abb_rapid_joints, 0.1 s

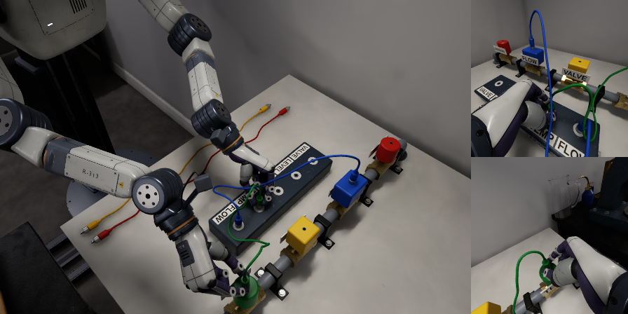R joints 70 18 -60 38 23 -40 108, 877 -246 162, 62 41 -66, 55 -84 0, 1, tips 16 37 124, 16 61 125, 7 45 63, -10 43 56, -22 42 51. L joints 60 -1 -62 49 8 -54 107, 774 -39 79, 39 -46 -80, -78 -62 -2, 1, tips 16 -36 123, 16 -60 125, 7 -45 63, -10 -43 56, -22 -42 51. Torso joints 723. Base. Camera 1019 -456 807, -39 52 -76, 80 60 0
T_ROB_R: MoveAbsJ [69.7,17.8,-60.2,37.8,23.0,-40.1,107.7], vmax, fine, tool0;
T_ROB_R: g_MoveTo 0.9;
T_ROB_R: Set_thumb [16.0,37.0,123.6];
T_ROB_R: Set_index [16.0,60.6,125.3];
T_ROB_R: Set_middle [7.0,45.2,62.7];
T_ROB_R: Set_ring [-10.1,43.3,55.7];
T_ROB_R: Set_little [-22.0,42.0,50.9];
T_ROB_L: MoveAbsJ [59.6,-1.2,-61.7,48.8,8.1,-54.3,107.4], vmax, fine, tool0;
T_ROB_L: g_MoveTo 1.2;
T_ROB_L: Set_thumb [15.6,-36.4,123.4];
T_ROB_L: Set_index [16.3,-60.0,124.9];
T_ROB_L: Set_middle [6.5,-45.3,62.6];
T_ROB_L: Set_ring [-10.1,-43.3,55.8];
T_ROB_L: Set_little [-22.0,-41.9,51.3];
Set_torso [722.6];
Set_base [0.0,0.0,0.0];

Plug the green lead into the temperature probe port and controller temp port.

T_ROB_R: MoveAbsJ [69.8,15.7,-60.4,32.9,23.8,-37.6,106.3], vmax, fine, tool0;
T_ROB_R: g_MoveTo 0.0;
T_ROB_R: Set_thumb [19.7,71.5,104.8];
T_ROB_R: Set_index [22.6,24.4,105.2];
T_ROB_R: Set_middle [6.9,44.8,62.7];
T_ROB_R: Set_ring [-10.2,43.5,55.5];
T_ROB_R: Set_little [-21.6,42.0,51.0];
T_ROB_L: MoveAbsJ [60.0,-2.3,-63.5,45.0,9.3,-52.2,108.2], vmax, fine, tool0;
T_ROB_L: g_MoveTo 0.0;
T_ROB_L: Set_thumb [20.0,-70.6,105.7];
T_ROB_L: Set_index [22.8,-24.8,105.9];
T_ROB_L: Set_middle [6.5,-45.4,62.7];
T_ROB_L: Set_ring [-10.2,-43.5,55.4];
T_ROB_L: Set_little [-21.5,-41.9,51.4];
Set_base [0.1,0.1,0.0];
